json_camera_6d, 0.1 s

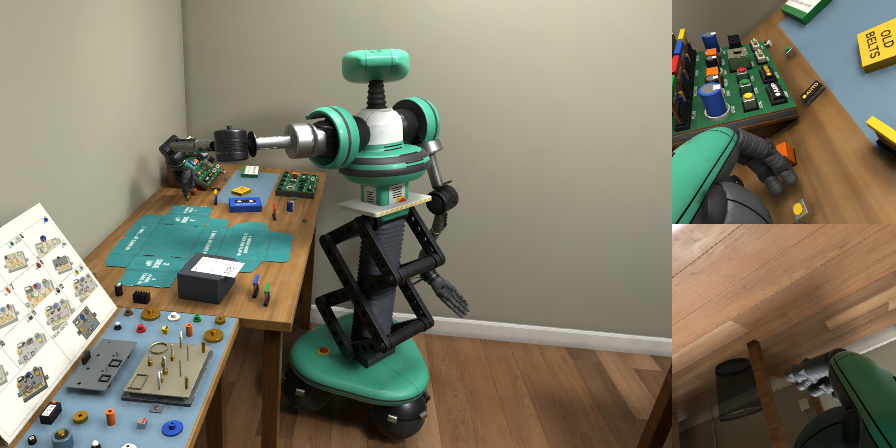R 467 322 2055, 40 41 -82, 54 61 57, 96, tips 15 -12 123, 21 106 124, 4 106 125, -13 107 122, -28 104 102. L -539 -119 1914, -7 91 40, -3 40 -92, 30, tips 15 -24 125, 24 -69 125, 6 -70 125, -10 -40 66, -22 -39 60. Base. Camera 1546, 7 -91 -41
{"right": {"position": [0.467, 0.322, 2.055], "rotation": [-0.736, 0.676, -0.024, 0.545, 0.613, 0.572], "gripper": 0.096, "thumb": [0.015, -0.012, 0.123], "index": [0.021, 0.106, 0.124], "middle": [0.004, 0.106, 0.125], "ring": [-0.013, 0.107, 0.122], "little": [-0.028, 0.104, 0.102]}, "left": {"position": [-0.539, -0.119, 1.914], "rotation": [0.997, 0.073, 0.001, -0.028, 0.401, -0.915], "gripper": 0.030, "thumb": [0.015, -0.024, 0.125], "index": [0.024, -0.069, 0.125], "middle": [0.006, -0.070, 0.125], "ring": [-0.010, -0.040, 0.066], "little": [-0.022, -0.039, 0.060]}, "base": [0.000, 0.000, 0.000]}

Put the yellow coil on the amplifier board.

{"right": {"position": [0.467, 0.322, 2.055], "rotation": [-0.736, 0.676, -0.024, 0.545, 0.613, 0.572], "gripper": 0.096, "thumb": [0.015, -0.012, 0.123], "index": [0.021, 0.106, 0.124], "middle": [0.004, 0.106, 0.125], "ring": [-0.013, 0.107, 0.122], "little": [-0.028, 0.104, 0.102]}, "left": {"position": [-0.542, -0.104, 1.921], "rotation": [0.997, 0.080, 0.006, -0.026, 0.397, -0.917], "gripper": 0.030, "thumb": [0.015, -0.025, 0.125], "index": [0.024, -0.069, 0.125], "middle": [0.006, -0.069, 0.125], "ring": [-0.010, -0.040, 0.066], "little": [-0.021, -0.039, 0.060]}, "base": [0.000, 0.000, -0.001]}
